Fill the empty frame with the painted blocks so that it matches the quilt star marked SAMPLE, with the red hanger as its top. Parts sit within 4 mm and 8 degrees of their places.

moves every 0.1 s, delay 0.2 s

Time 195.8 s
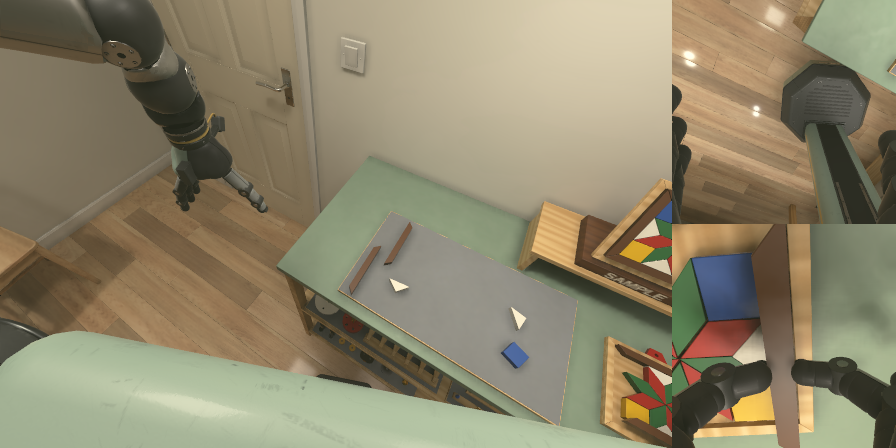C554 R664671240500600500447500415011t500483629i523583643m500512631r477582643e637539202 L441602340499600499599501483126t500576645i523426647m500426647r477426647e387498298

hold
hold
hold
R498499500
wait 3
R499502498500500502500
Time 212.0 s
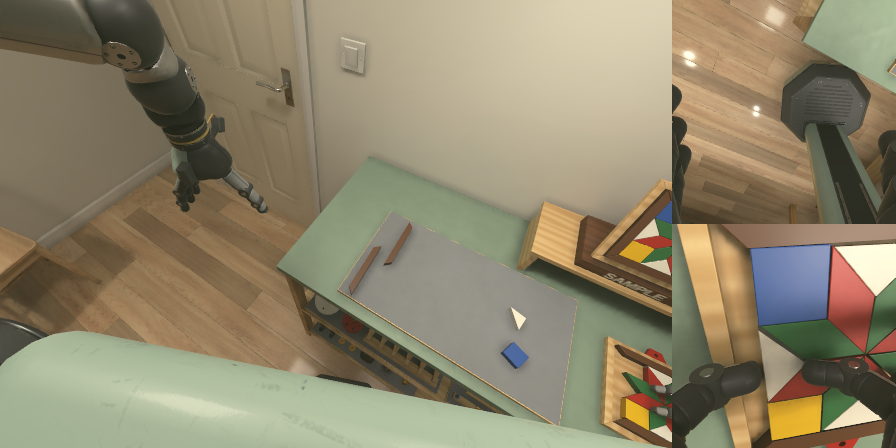C554 R686676250486599509415484550025t500477629i523583643m500519631r477582642e641555219 L441602339499600499599501483126t500576645i523426647m500426647r477426647e387498298

R495485502500499499500i500510492r500510493
R489485505499498499500i500507494r500506495
R481486513499496499500
R472488519499494498500i500502498r500501499
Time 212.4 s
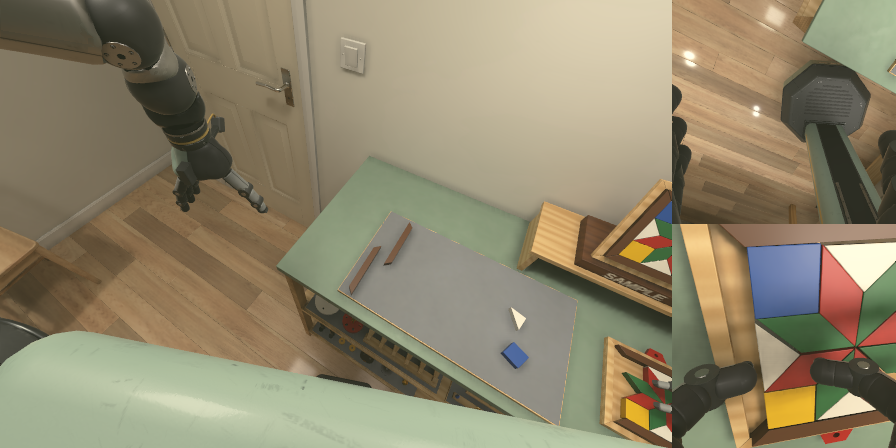C554 R686673250486599508415484550032t500474629i523598633m500524631r477599632e641554217 L441602339499600499599501483126t500576645i523426647m500426647r477426647e387498298

R464491525499492498500r500504496
R458494529499492498500i500501499r500504496
R455496531499492498500r500504496
R455498532499492498500
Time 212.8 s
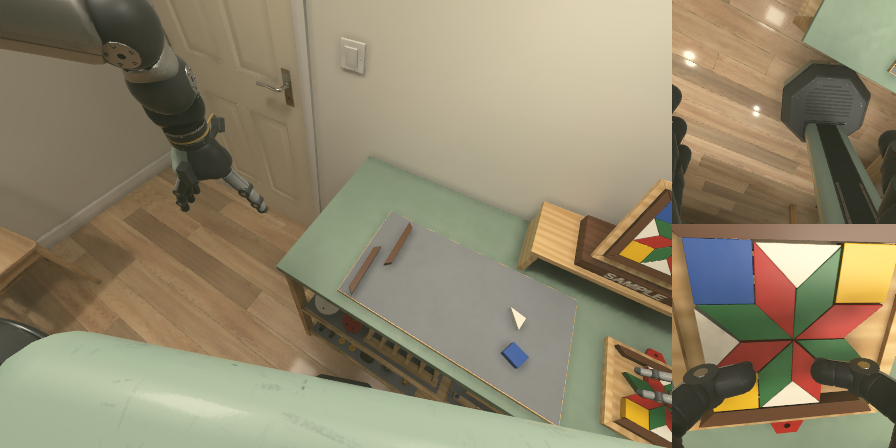C554 R675668258488599506410487543033t500474629i523602630m500524631r477600632e640551212 L441602340499600499599501483126t500576645i523426647m500426647r477426647e387498298

R456500531499492498500
R456500530500492498500
R455499531500492498500
R454499531499492498500
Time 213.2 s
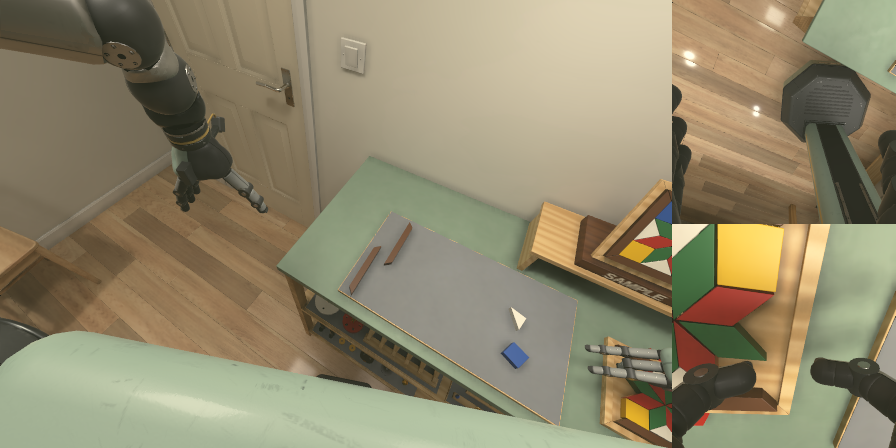C554 R656668272491600503406491532033t500474629i523602629m500524631r477600632e641551214 L441603339499600499599501483126t500576645i523426647m500426647r477426647e387498298

R455500531499492498500
R456500531500492498500
R456499530500493498500e501507535
R456499530500493498500
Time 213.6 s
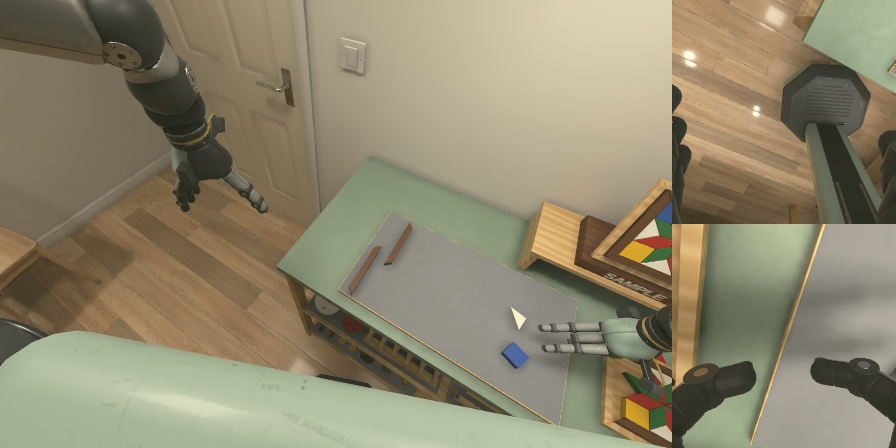C554 R637668286495600501402495520033t500474629i523602629m500524631r477600632e642554224 L441602339499600499599501483126t500576645i523426647m500426647r477426647e387498298

R462498527500492497500
R467500521500492498500
R477500514500495499500
R486499508500497499500
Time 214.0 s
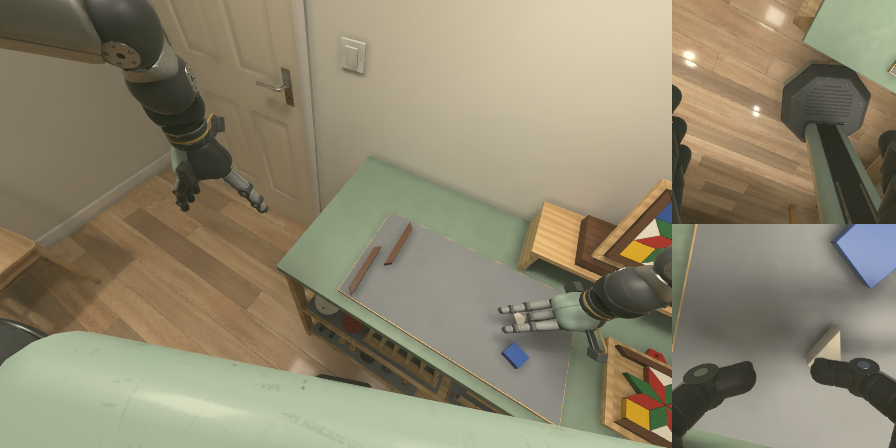C554 R622668297498600501401498510033t500474629i523602629m500524631r477600632e641557238 L441602339499600499599501483126t500576645i523426647m500426647r477426647e387498298

R494499503
hold
hold
hold
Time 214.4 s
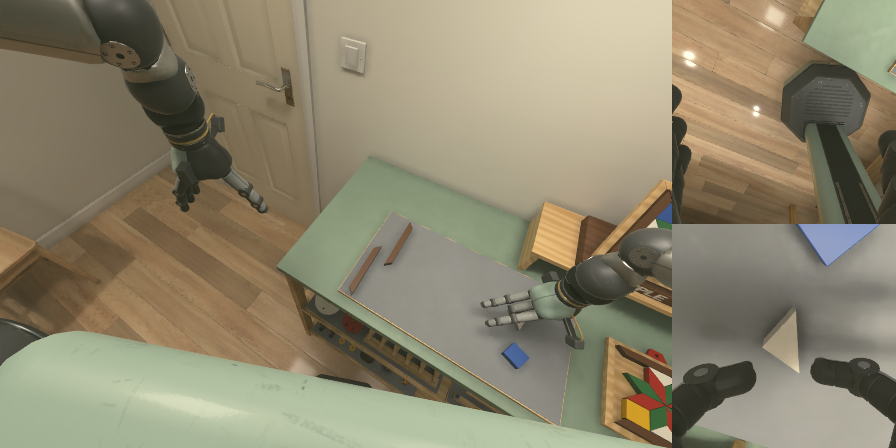C554 R613668303500600500400500503033t500474629i523602629m500524631r477600632e640559245 L441602339499600499599500483126t500576645i523426647m500426647r477426647e387498297

hold
hold
R500500499
hold
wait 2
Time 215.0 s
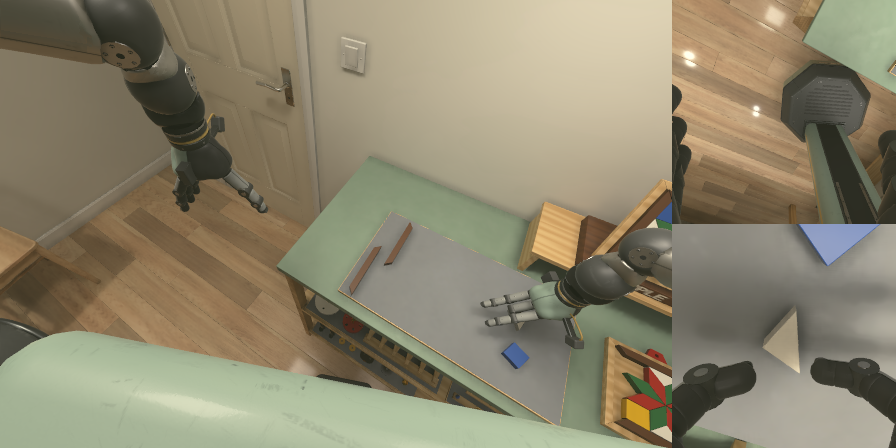C554 R613668303500600500400500503033t500474629i523602629m500524631r477600632e640559245 L441602339499600499599500483126t500576645i523426647m500426647r477426647e387498297

R500506500
R500513501
R500516500
R500514499
R499510499
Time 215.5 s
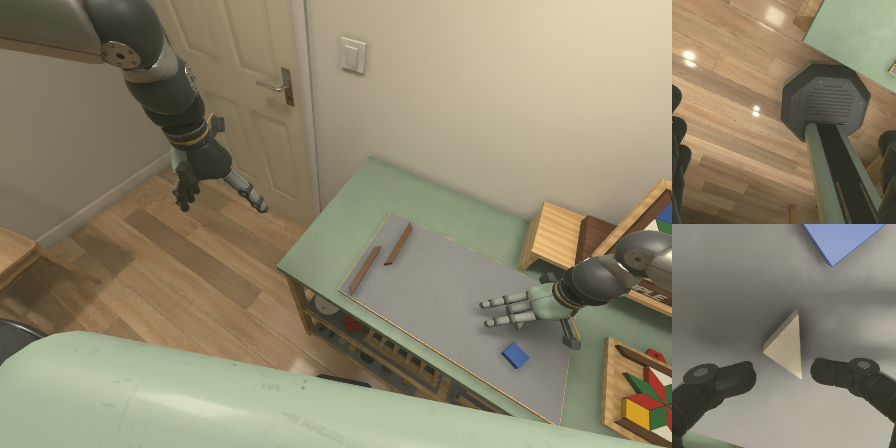C554 R614671303500600500400500503033t500474629i523602629m500524631r477600632e640560246 L441602339499600499599500483126t500576645i523426647m500426647r477426647e387498298

R499506499
R499503500
hold
R500499499
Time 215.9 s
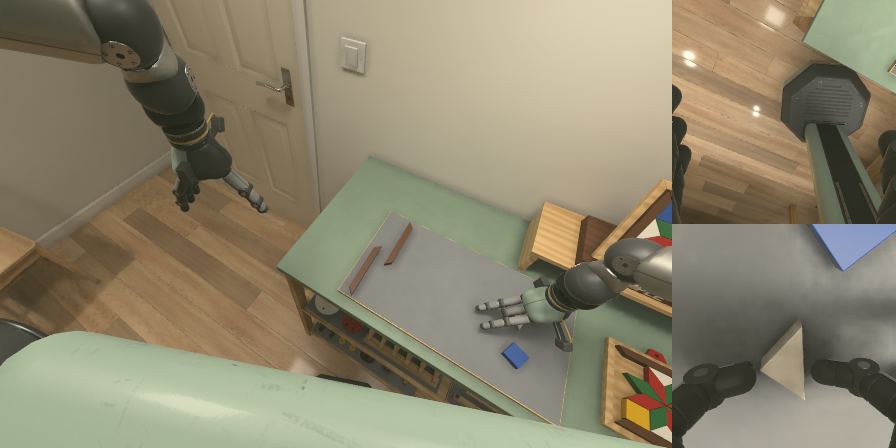C554 R614676303500600500400500503033t500474629i523602629m500524631r477600632e639562248 L441602339499600499599501483126t500576645i523426647m500426647r477426647e387498297

hold
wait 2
Rt500504500m500497500r500503498
Rt500505500m500495500
Rt500505500m500495500
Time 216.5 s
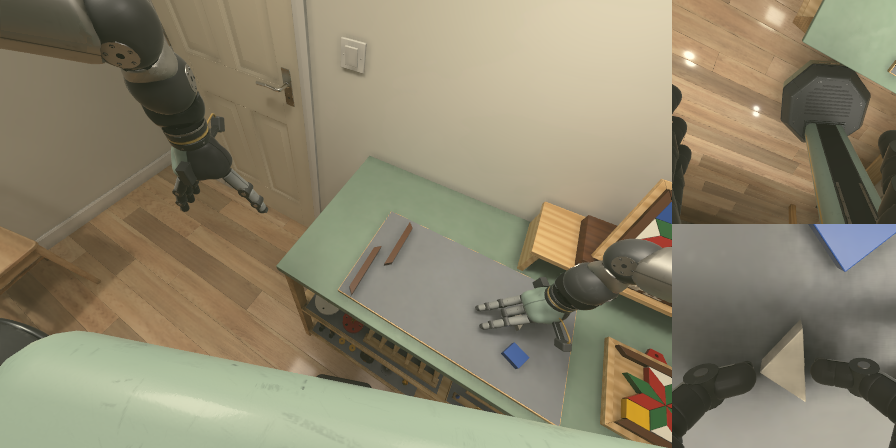C554 R614676303500600500400500503033t500474629i523602629m500524631r477600631e639562248 L441602339499600499599500483126t500576645i523426647m500426647r477426647e387498297

Rm500495500
Rt500503500m500495500
Rt500498500m500499500
Rt500500499i500498502m500496498r500498502
Rt500501498i500496504m500495497r500494505
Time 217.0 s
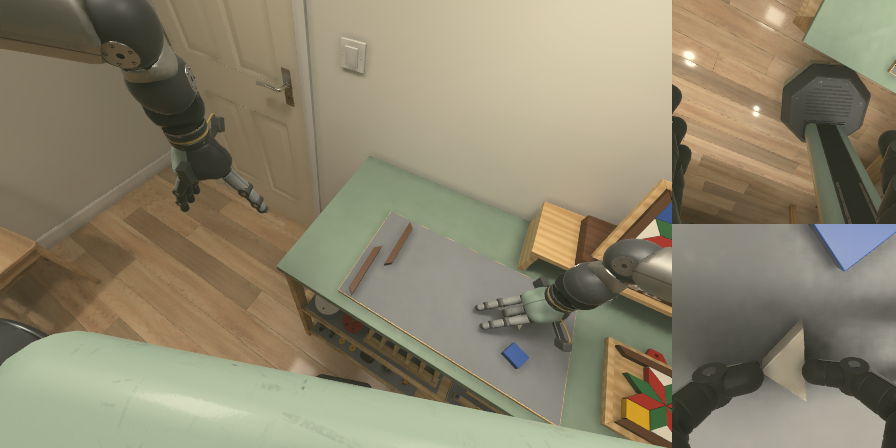C554 R614676303500600500400500503023t500478630i523602629m500519631r477602629e639562248 L441602339499600499599500483126t500576645i523426647m500426647r477426647e387498298

R499497499t500504498i500494505m500494497
R499493499i500494505m500495498r500494505
R499489499i500494505r500494505
R499486499i500493505r500493505
R502485498500501500500i500493505r500495503
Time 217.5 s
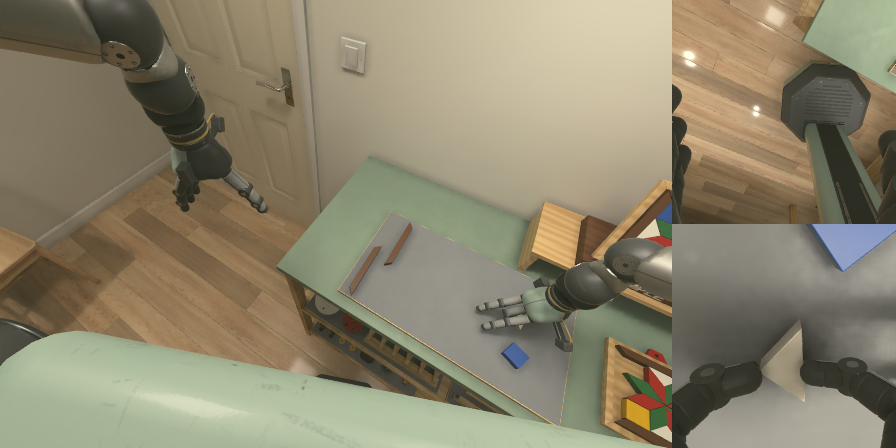C554 R614675303500600500400500503022t500477629i523597634m500517630r477597634e639562247 L441602339499600499599500483126t500576645i523426647m500426647r477426647e387498297

R505486495500502500500
R512490490500504500500i500495503r500496502
R519493484500508500500r500494503
R527497478500510500500i500497502r500494504
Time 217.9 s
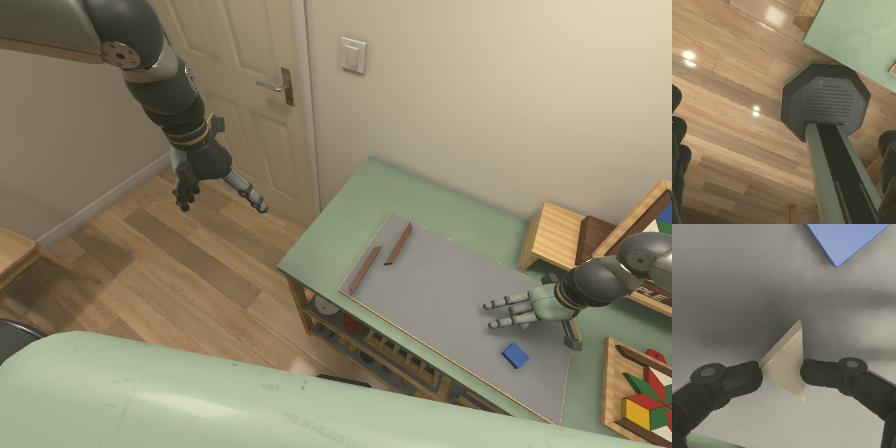C554 R615670302500600500400500504022t500478629i523590639m500518630r477590639e640560244 L441602339499600499599500483126t500576645i523426647m500426647r477426647e387498297

R534500473500510500500i500497502r500495503
R538501470500511500500
R538502469500511500500i500499500
R538502470500511500500
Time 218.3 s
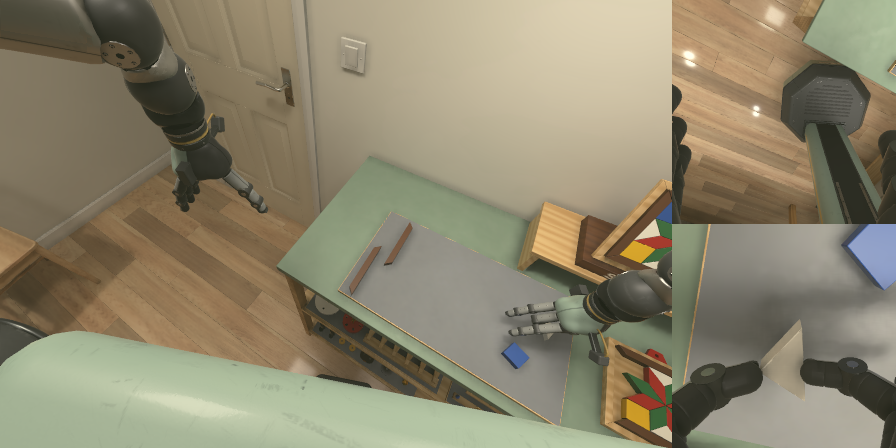C554 R624668296500600500401500516022t500478629i523586641m500518630r477585642e642557233 L441602339499600499599500483126t500576645i523426647m500426647r477426647e387498297

R539502469500511500500
R538501470500511500500i500498501
R538501469500511499500
R535501471500511499500
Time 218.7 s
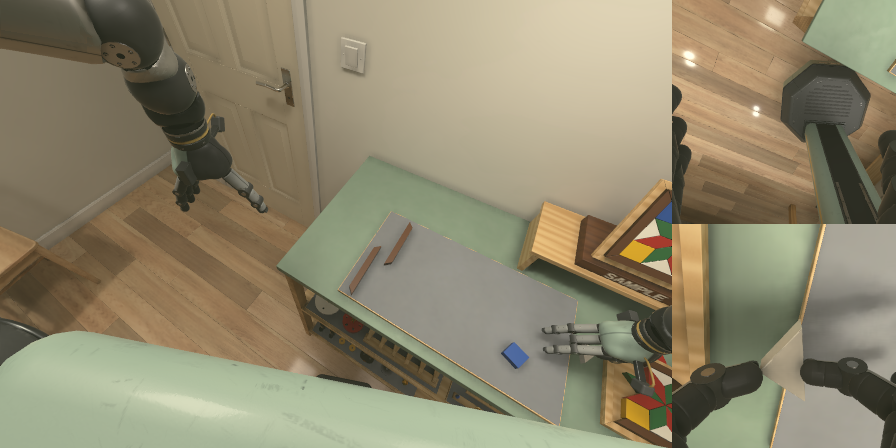C554 R643669281499600500406499534022t500478629i523585642m500518630r477583643e642554221 L441602339499600499599500483126t500576645i523426647m500426647r477426647e387498298

R529501475500510500500
R522501481500508500500
R515500488500506499500
R507499494
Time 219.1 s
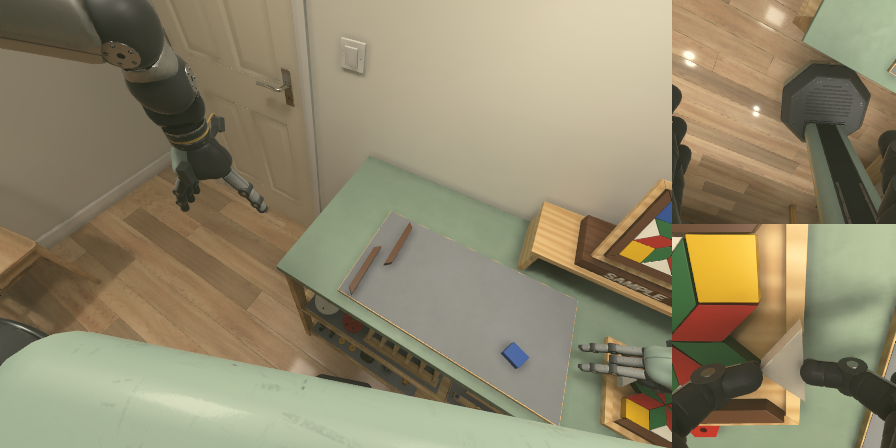C554 R658670269499600500412499548022t500478629i523583643m500518630r477583643e641551214 L441602339499600499599501483126t500576645i523426647m500426647r477426647e387498298

R502499497500501500500
hold
hold
hold
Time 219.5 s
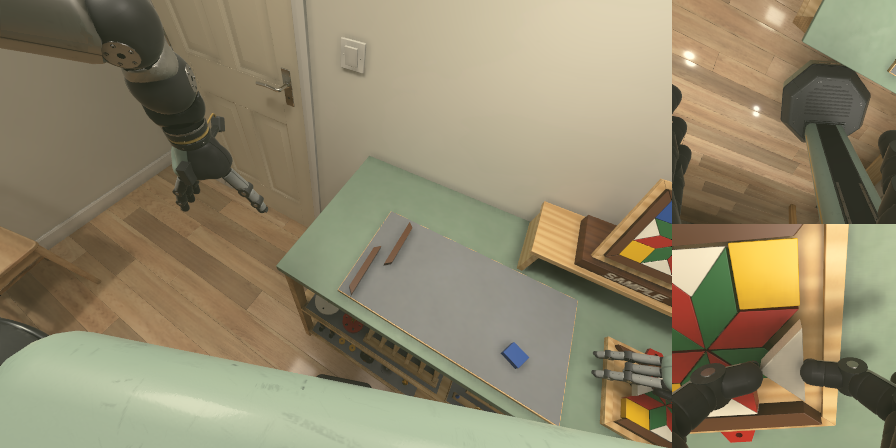C554 R662671266500600500415500553022t500478629i523583643m500518630r477583643e640551213 L441602339499600499599501483126t500576645i523426647m500426647r477426647e387498298

hold
hold
R498498500
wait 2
R499499499
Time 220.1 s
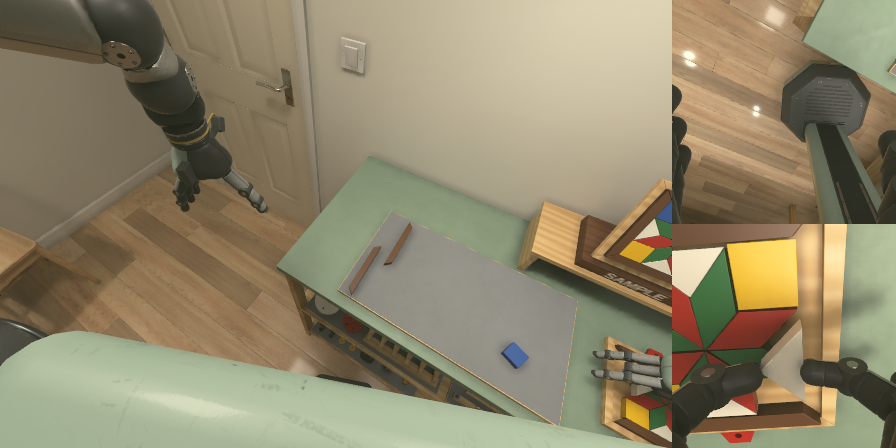C554 R662671266500600500415500553022t500478629i523583643m500518630r477583643e640551213 L441602339499600499599501483126t500576645i523426647m500426647r477426647e387498298

hold
R498500499
R497504498500501500500
R496507498
R497508499500501499500
R498507499
R500505499
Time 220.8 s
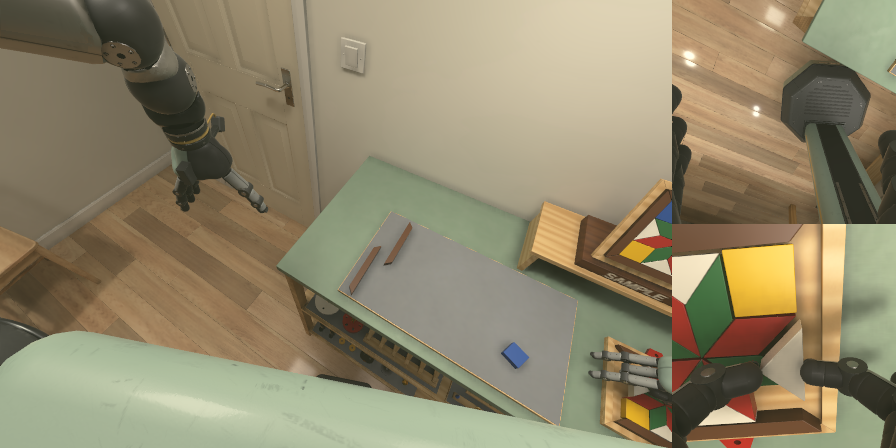C554 R661673266500600500416500554022t500478629i523583643m500518630r477583643e641551214 L441602339499600499599501483126t500576645i523426647m500426647r477426647e387498298

R500503499
R500502498
R500501498
hold
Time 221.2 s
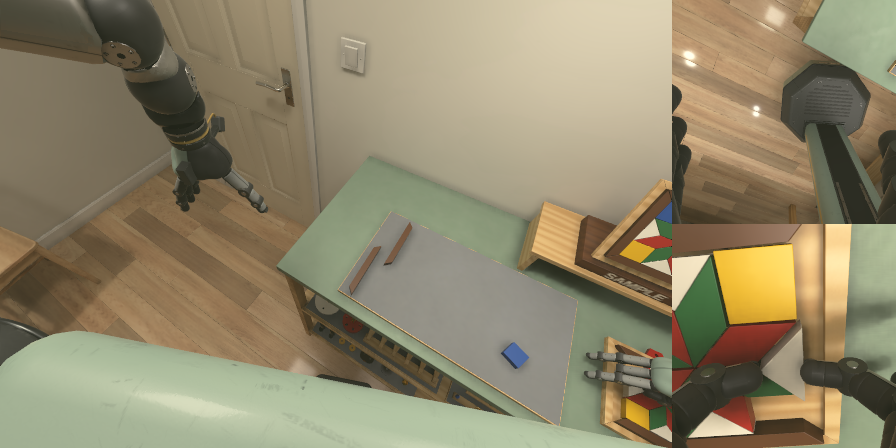C554 R661675266500600500416500554022t500478629i523583643m500518630r477583643e641552215 L441602339499600499599501483126t500576645i523426647m500426647r477426647e387498298

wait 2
R500499500t500502499m500497499
R500500500t500501500m500499500
Rt500499500m500501500
hold
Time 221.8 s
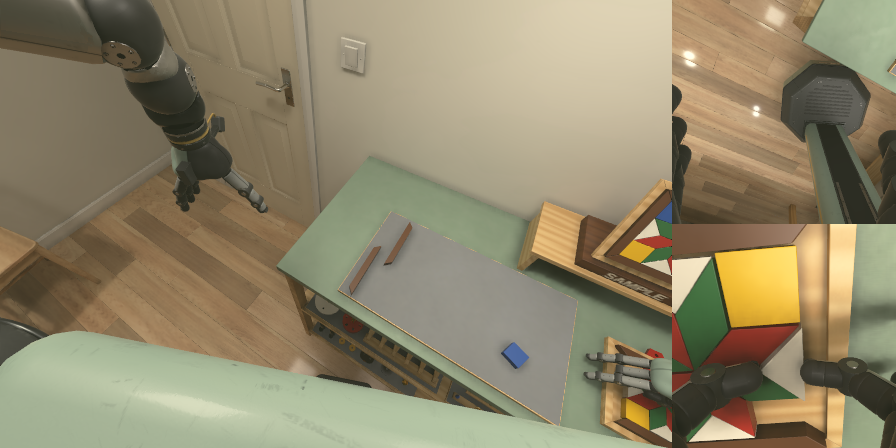C554 R662676266500600500416500554022t500478629i523583643m500518630r477583643e641552215 L441602339499600499599501483126t500576645i523426647m500426647r477426647e387498298

Rt500498500m500502500
R499498499t500496500i500509495m500506500r500509495
R499494499t500493500i500513491m500509500r500513491
R498489500t500491500i500513491m500510500r500513491
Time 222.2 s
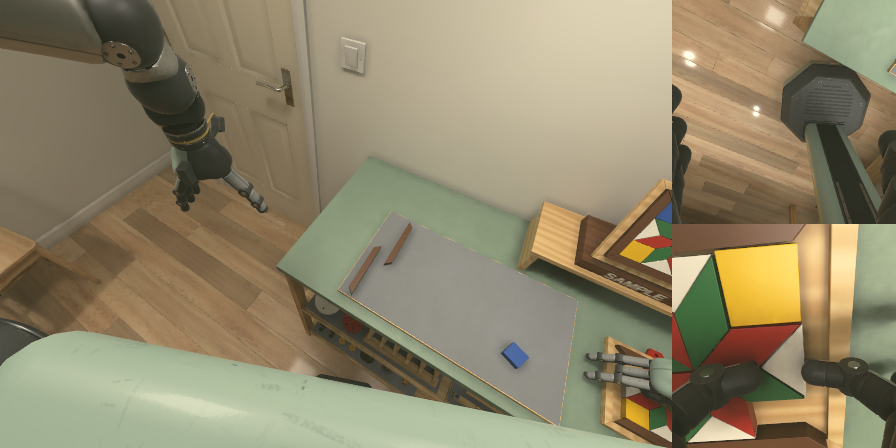C554 R662676266500600500416500554024t500477629i523583643m500519630r477583643e641552215 L441602339499600499599501483126t500576645i523426647m500426647r477426647e387498298

R494486501500501500500t500494500i500511491r500512491
R489485501500502500500
R480486505500505500500i500505496m500502500r500505496
R470488508500507500500i500502499
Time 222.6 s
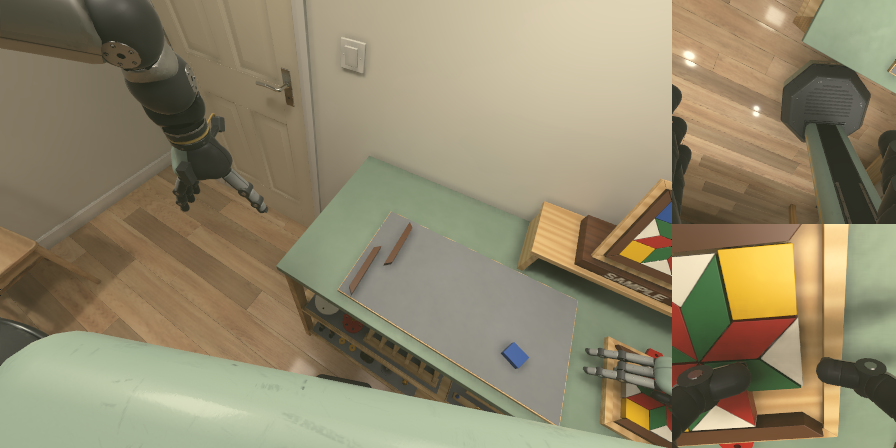C554 R661673266500600500416500555041t500469629i523596634m500529631r477597634e640551213 L441602339499600499599501483126t500576645i523426647m500426647r477426647e387498298

R461491510500508500500i500501499
R455494512500509501500i500501499r500501499
R452498512500509501500
R452500513500509500500
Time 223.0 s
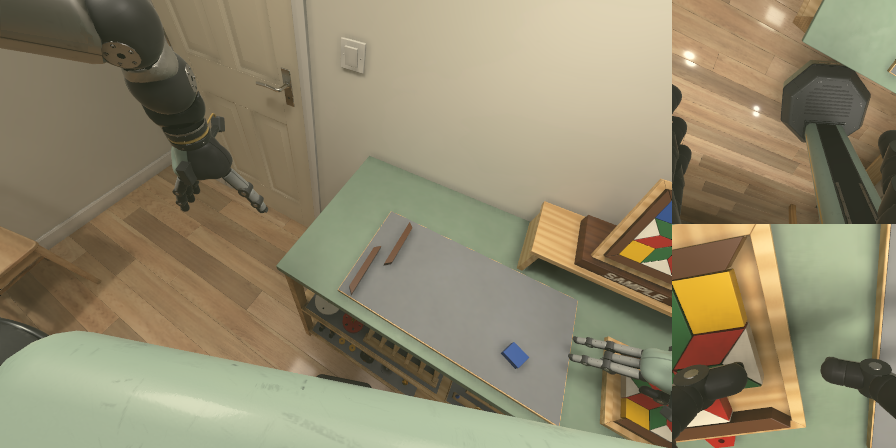C554 R649668269501600500422500562045t500468629i523601630m500530631r477602630e640550212 L441602339499600499599501483126t500576645i523426647m500426647r477426647e387498298

R453500513500508500500
R452500513500508501500
R452500513500509501500
R454500512500509500500
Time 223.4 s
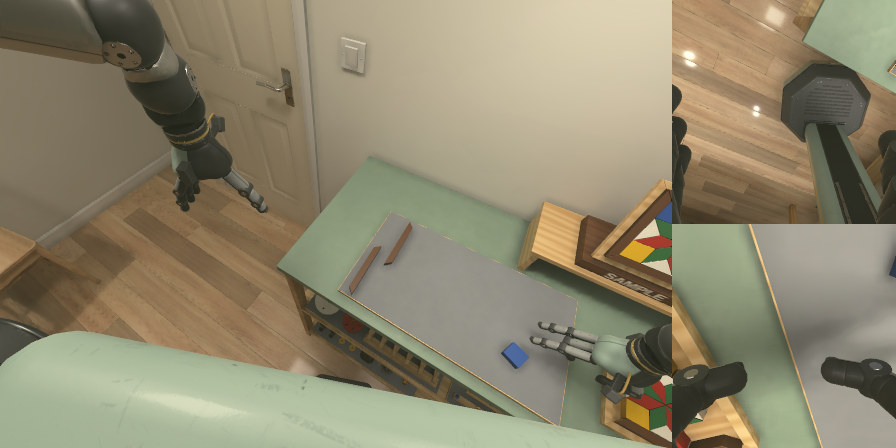C554 R630668275501600500430500572045t500468629i523602629m500530631r477602629e641552217 L441602339499600499599501483126t500576645i523426647m500426647r477426647e387498298

R459500510500508500500
R467500509500508500500
R476500506500506500500
R485499503500503501500
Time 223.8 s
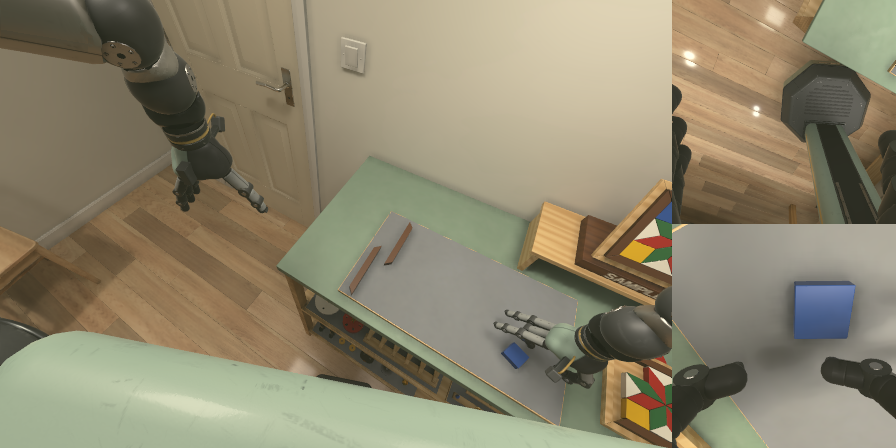C554 R612668280500600500439500579045t500468629i523602629m500530631r477602629e642557227 L441602339499600499599501483126t500576645i523426647m500426647r477426647e387498298

R493499501
hold
hold
hold
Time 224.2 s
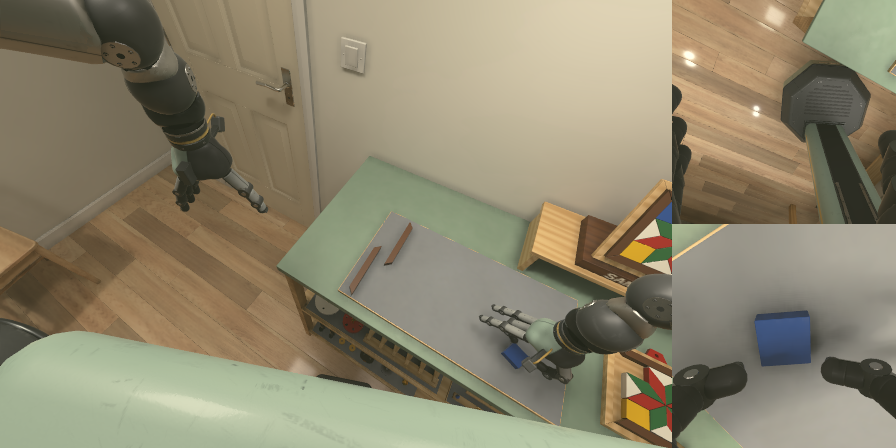C554 R603668283500600500445500583045t500468629i523602629m500530631r477602629e642559232 L441602339499600499599500483126t500576645i523426647m500426647r477426647e387498298

hold
hold
R500500499
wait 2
R500499499
hold
R500500499
R499506499500501499500e500500507
R497512499
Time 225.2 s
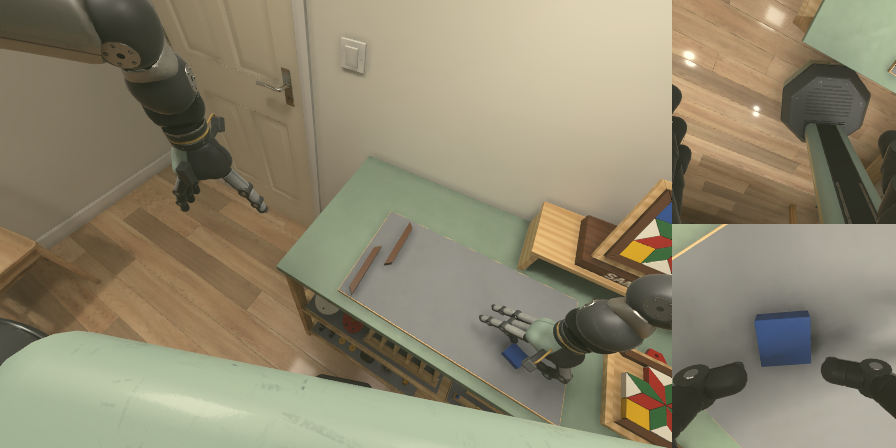C554 R604668283500600500445500583045t500468629i523602629m500530631r477602629e642559232 L441602339499600499599500483126t500576645i523426647m500426647r477426647e387498298

R498514500
R498514499
R499510499501500500500
R500507498
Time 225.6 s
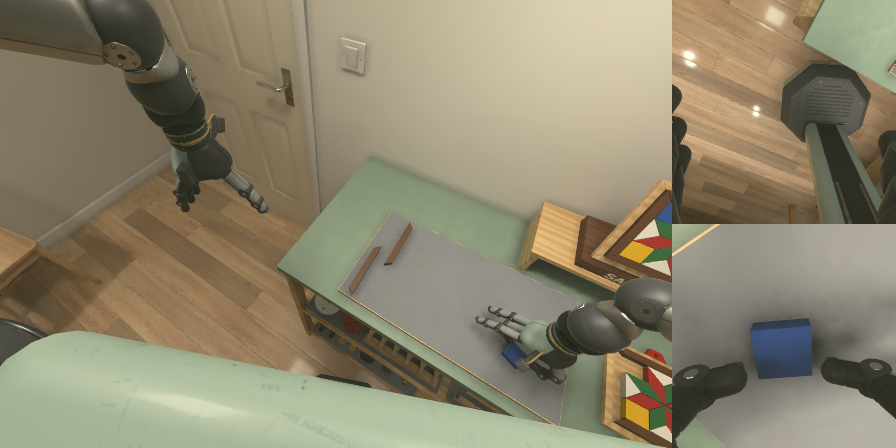C554 R603673283500600500446501584045t500468629i523602629m500530631r477602629e641560234 L441603339499600499599500483126t500576645i523426647m500426647r477426647e388498298

hold
R499500499
hold
hold
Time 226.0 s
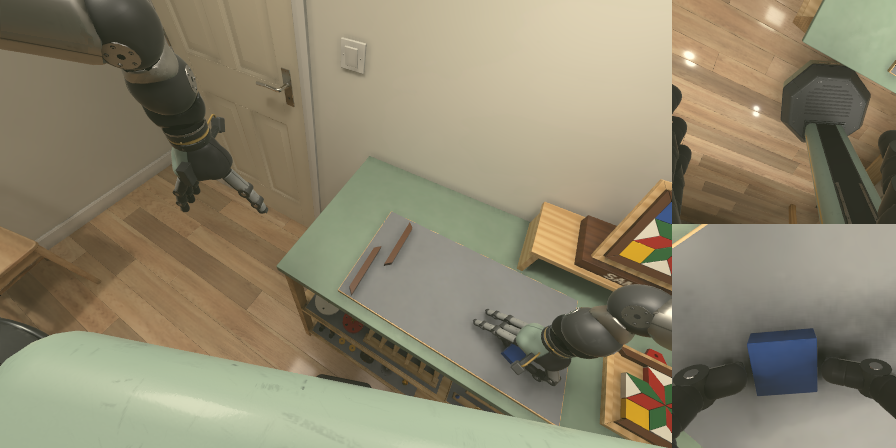C554 R603677282500600500446500584045t500468629i523602629m500530631r477602629e641562235 L441603339499600499599500483126t500576645i523426647m500426647r477426647e387498298

R498499500t500505500m500496500
R498499501t500507500m500495500
Rm500495500
Rm500495500
R499500499t500498500m500499500
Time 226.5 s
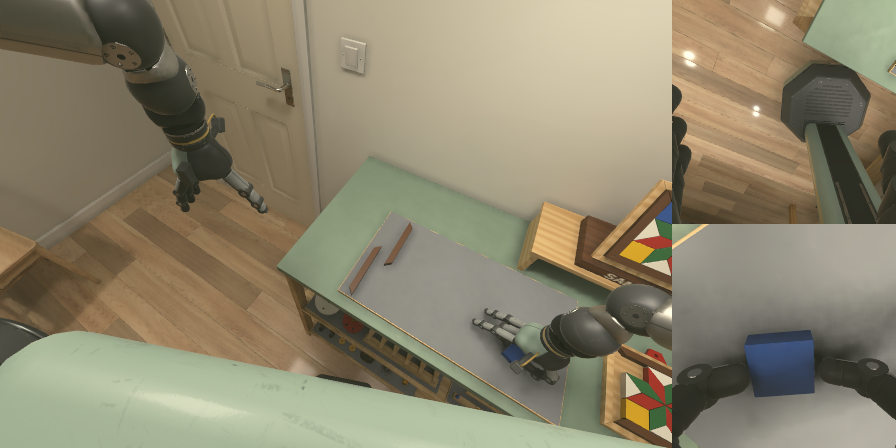C554 R603677283500600500446500584039t500471629i523602629m500528631r477602629e641562235 L441603339499600499599500483126t500576645i523426647m500426647r477426647e387498298

Rt500500499i500499501m500496498r500498502
Rt500501499i500496503m500495498r500494505
R500499498t500502499i500494505
R500495498t500503499i500494505m500495499r500494505
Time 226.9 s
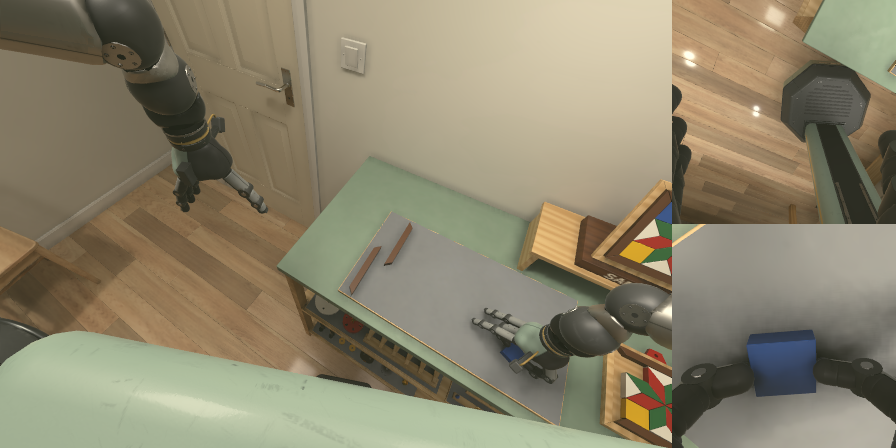C554 R603677283500600500446500584035t500472629i523602630m500525630r477602630e641562236 L441603339499600499599500483126t500576645i523426647m500426647r477426647e388498298

R500491499i500494504r500494505
R499487500t500504499i500493505r500493505
R500485500i500494504r500494504
R505486499500499500500
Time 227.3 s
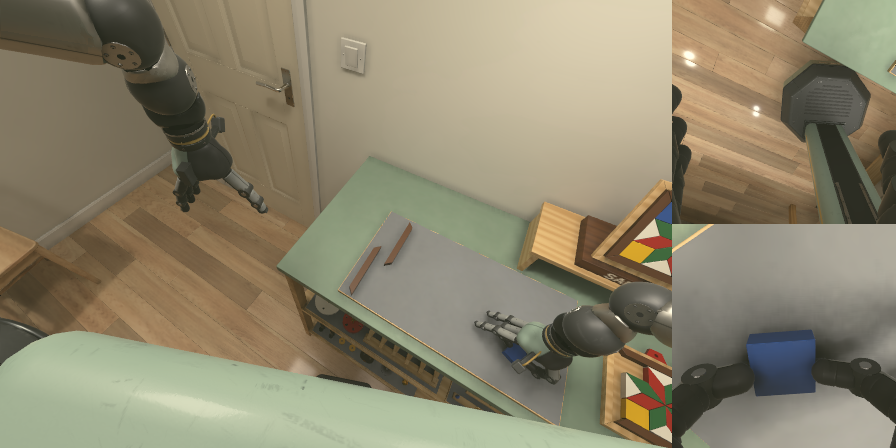C554 R603674283500600500446500584035t500472629i523594635m500525630r477594636e641561235 L441603339499600499599501483126t500576645i523426647m500426647r477426647e387498298

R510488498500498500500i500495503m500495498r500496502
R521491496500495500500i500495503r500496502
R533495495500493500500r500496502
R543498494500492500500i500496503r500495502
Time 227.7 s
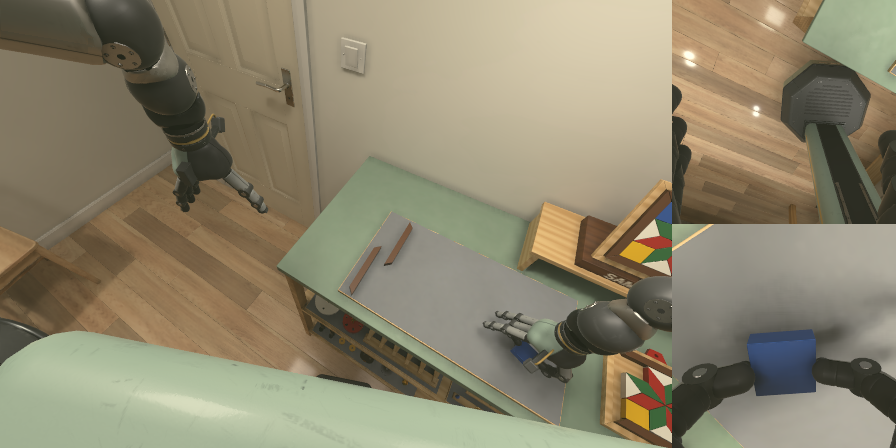C554 R605669283500600500444500583034t500473629i523589639m500525631r477589640e642559231 L441603339499600499599500483126t500576645i523426647m500426647r477426647e388498298

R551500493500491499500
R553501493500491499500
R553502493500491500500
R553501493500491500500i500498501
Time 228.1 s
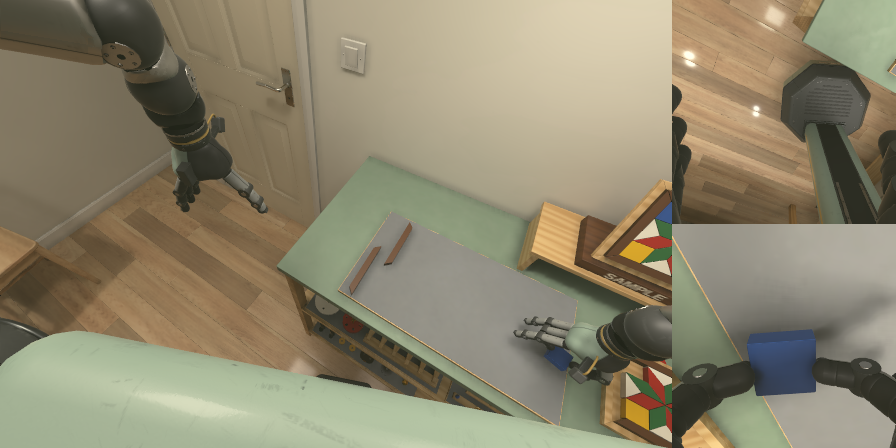C554 R625669280500600500434500575034t500473629i523584642m500525631r477582643e642555223 L441603339499600499599500483126t500576645i523426647m500426647r477426647e387498298

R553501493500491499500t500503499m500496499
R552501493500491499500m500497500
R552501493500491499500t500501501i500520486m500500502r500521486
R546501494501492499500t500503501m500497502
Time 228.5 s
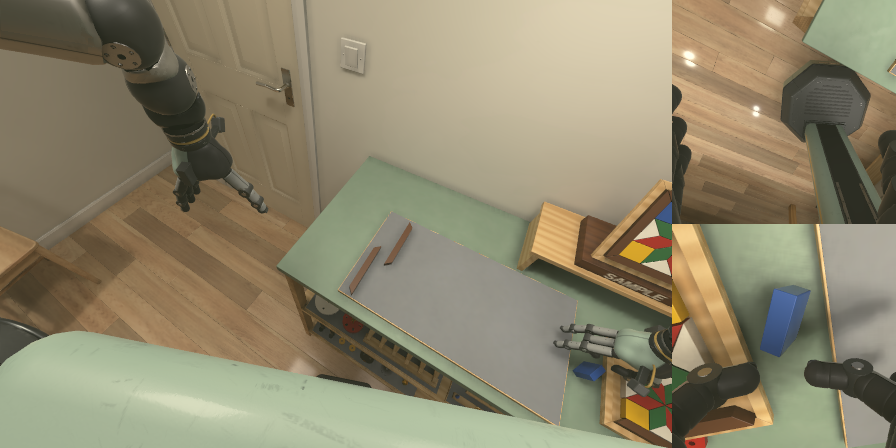C554 R649670277500600500424500565026t500476628i523582643m500519629r477582643e641553219 L441603339499600499599500483126t500576645i523426647m500426647r477426647e387498298

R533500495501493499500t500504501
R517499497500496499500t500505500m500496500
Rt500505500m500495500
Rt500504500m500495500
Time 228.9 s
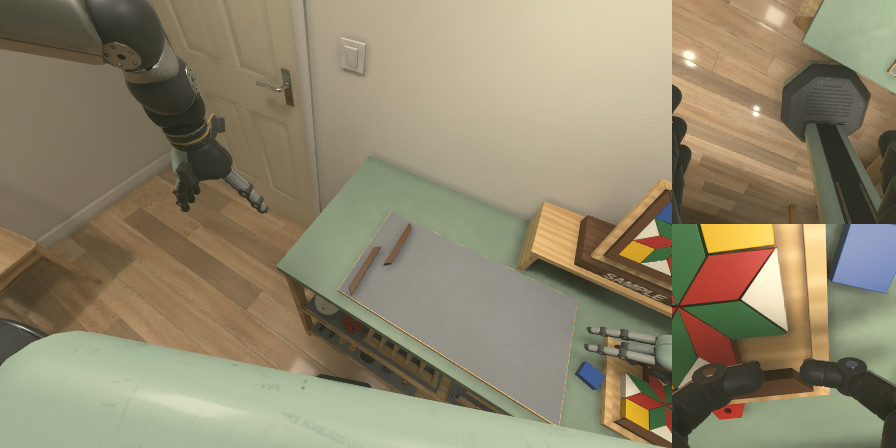C554 R666670275500600501417500557020t500479629i523601630m500517631r477601630e641553220 L441603339499600499599501483126t500576645i523426647m500426647r477426647e387498298

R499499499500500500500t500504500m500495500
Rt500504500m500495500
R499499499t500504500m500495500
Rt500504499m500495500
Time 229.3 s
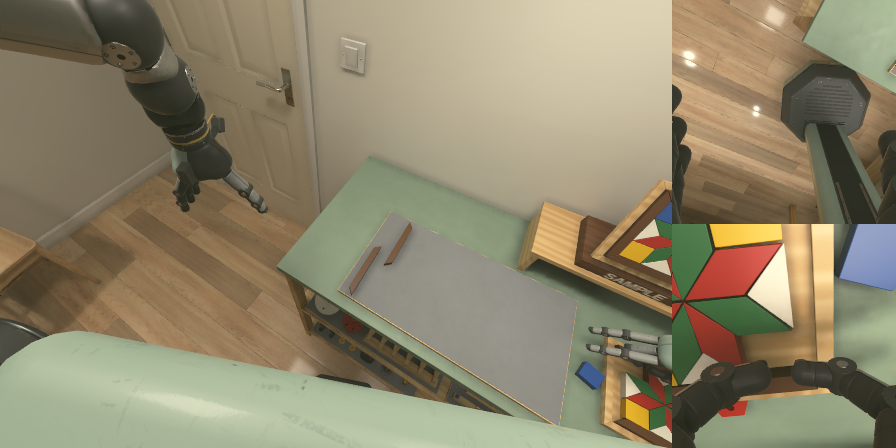C554 R667670275500600500417500556010t500484629i523602629m500511630r477602629e642554221 L441603339499600499599500483126t500576645i523426647m500426647r477426647e387498298

Rt500505499m500495500
Rt500501499m500502500
R497499499500497500500t500496500m500508500
R494499499500491500500t500492500m500512500
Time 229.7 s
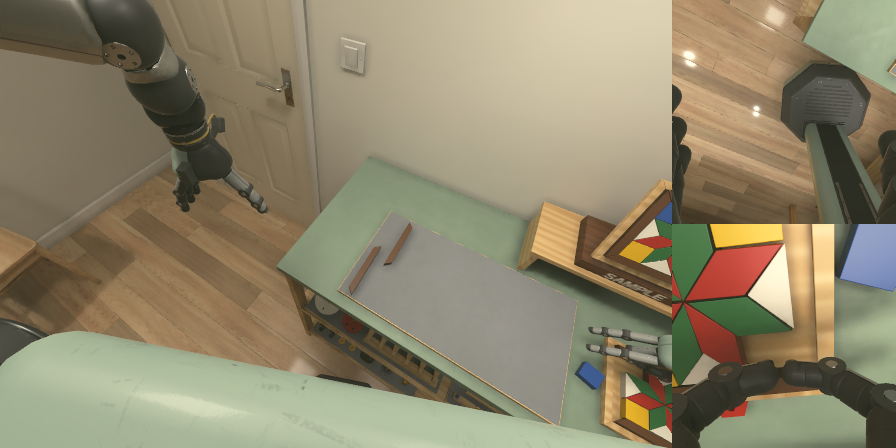C554 R666670275500600500417500556000t500488629i523602629m500506631r477602629e641554221 L441603339499600499599501483126t500576645i523426647m500426647r477426647e387498298

R489499498501482500500t500489501m500513500
R484499497501472501500t500489500m500512500
R478500495500466501500t500488500m500512500
R474500495500464501500t500489501m500510500
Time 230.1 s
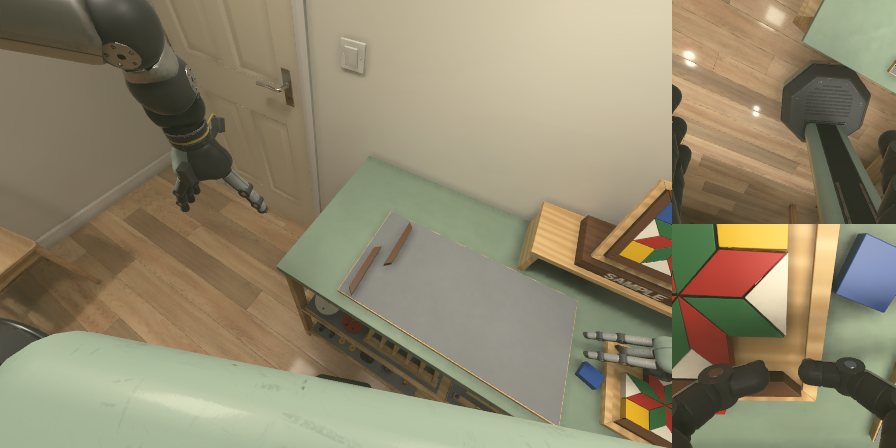C554 R663670275500600501408499539021t500480629i523602629m500518631r477602629e641553220 L441603339499600499599501483126t500576645i523426647m500426647r477426647e387498298

R471500496500463501500m500507500
R472500496500463501500
R474501496499463501500
R478500496499464501500t500499499
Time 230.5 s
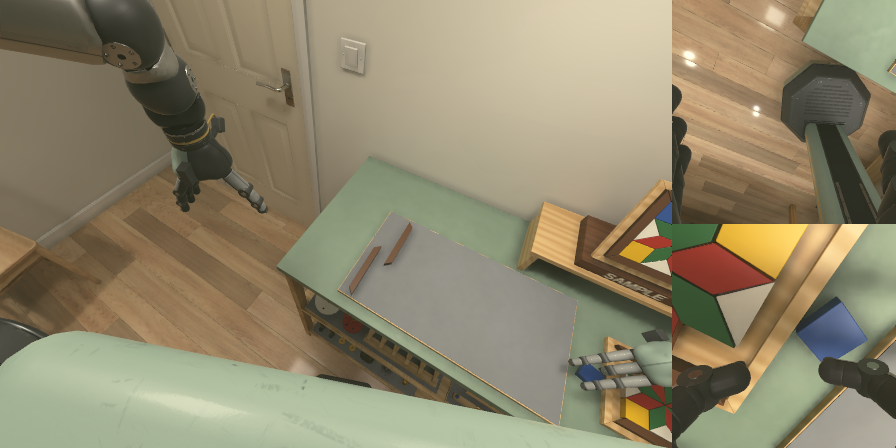C554 R653671273497600500401497486043t500469630i523602629m500529631r477602629e641552217 L441603339499600499599501483126t500576645i523426647m500426647r477426647e387498298

R483500497500472501500
R489500498500482501500
R494499499500491500500
R498499499500497500500
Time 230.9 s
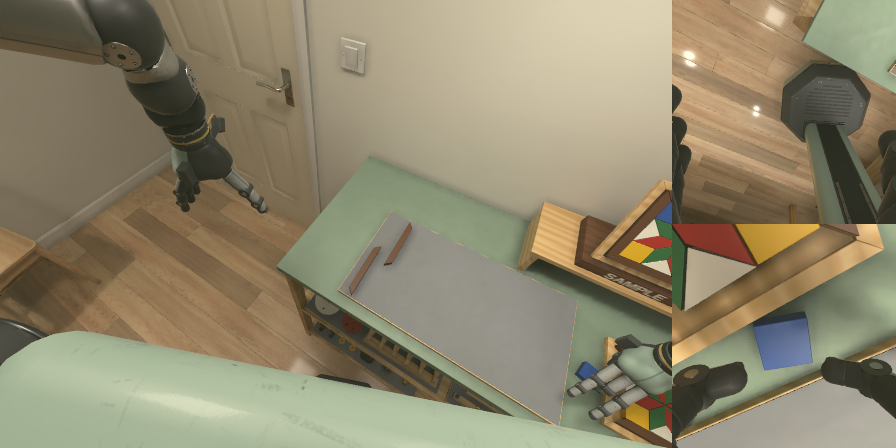C554 R644671272496600498418496442045t500468629i523602629m500530631r477602629e641552217 L441603339499600499599501483126t500576645i523426647m500426647r477426647e387498298

R499499499
hold
R499499500500500500500
hold
R499501499
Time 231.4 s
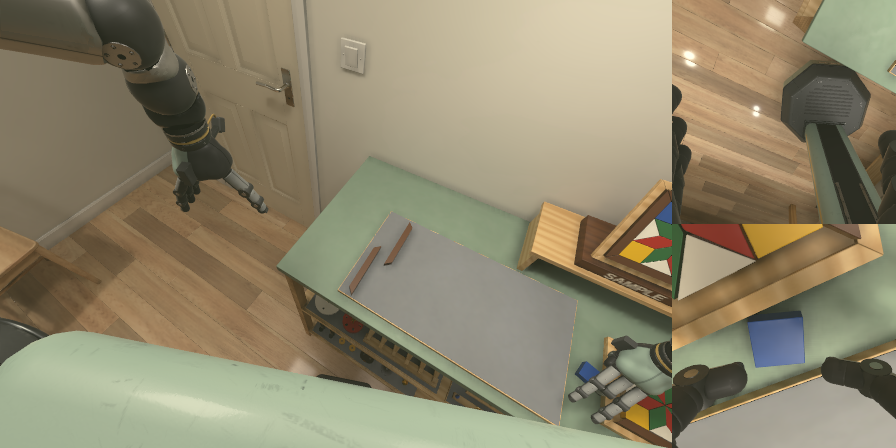C554 R644672272496600497421495438045t500468629i523602629m500530631r477602629e641552217 L441603339499600499599501483126t500576645i523426647m500426647r477426647e387498298

R500507499
R501513499
R500516499
R499515499
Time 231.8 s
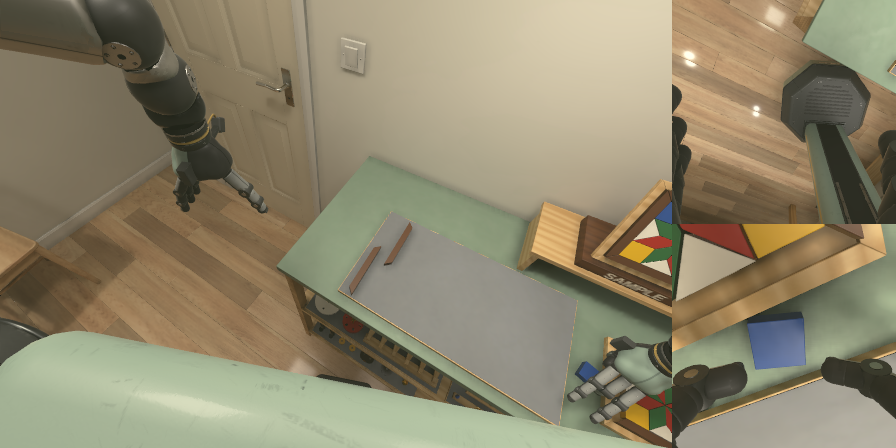C554 R644673272496600497421495438045t500468629i523602629m500530631r477602629e641552218 L441603339499600499599501483126t500576645i523426647m500426647r477426647e387498298

R500510499
R499505499
R499502499
hold
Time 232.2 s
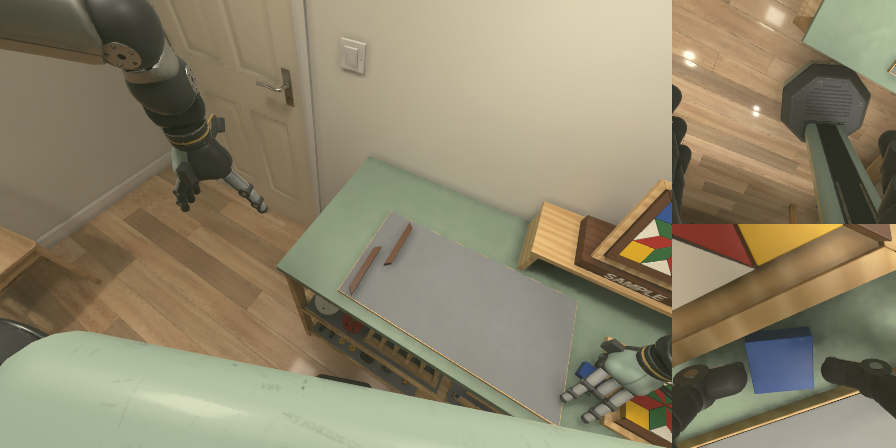C554 R644679272496600497421495438045t500468629i523602629m500530631r477602629e641555221 L441603339499600499599501483126t500576645i523426647m500426647r477426647e387498298

hold
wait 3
R498498499
hold
hold
